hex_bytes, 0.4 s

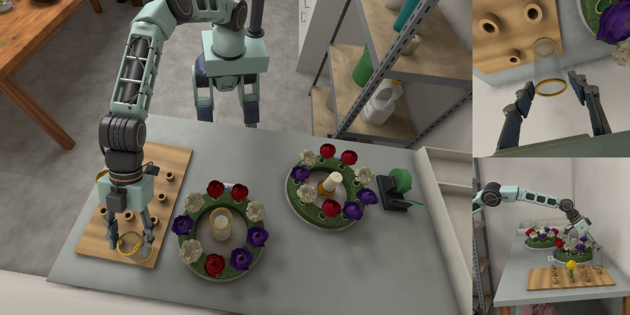R -230 595 120, -10 82 -56, 99 1 -17, 69. Base. Camera 716, 4 85 53, 100 -4 0

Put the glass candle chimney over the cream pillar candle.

80D8098088008008009C6800800800
